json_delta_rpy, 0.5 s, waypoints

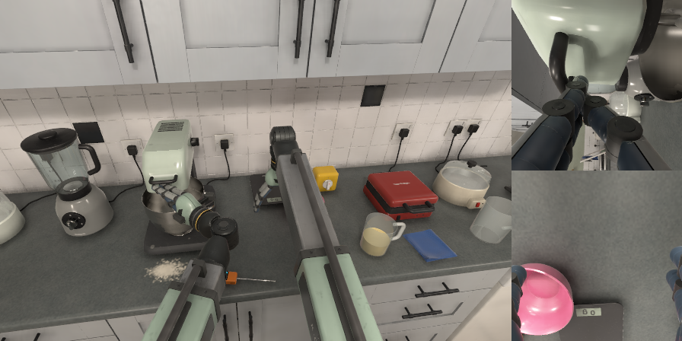R 682 -170 167, 0 0 -100, 0 100 0, 126, tips 0 -75 146, 12 74 147, -12 74 147. L 653 171 273, 72 69 -2, -3 0 -100, 0, tips 0 -15 145, 12 -16 157, -12 -18 157. Camera 48 -12 747, 82 -11 -57, -13 -99 0

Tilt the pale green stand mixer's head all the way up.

{"right": {"position": {"x": 0.4, "y": 0.6, "z": 0.3}}, "left": {"position": {"x": 43.1, "y": 1.2, "z": 104.4}, "rotation": {"roll": 0.0, "pitch": 5.9, "yaw": -1.6}, "thumb": {"thumb_x": 0.0, "thumb_y": -23.2, "thumb_z": -20.8}, "index": {"index_x": 0.0, "index_y": -0.2, "index_z": 0.2}, "middle": {"middle_x": 0.0, "middle_y": 5.7, "middle_z": -0.9}}}
